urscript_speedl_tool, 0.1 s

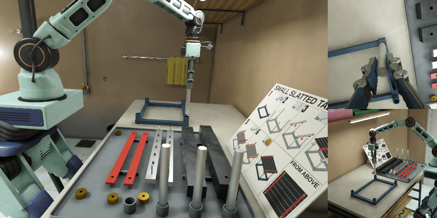R 128 146 945, 1 100 0, -2 0 -100, 18. Base. Camera 362, 1 28 96, 100 -5 0

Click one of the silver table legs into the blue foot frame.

speedl(in_tool([-0.001, 0.002, 0.007, 0.00, 0.00, 0.00]), a=5)
rq_move(240)
set_base([0.000, 0.000, 0.00])
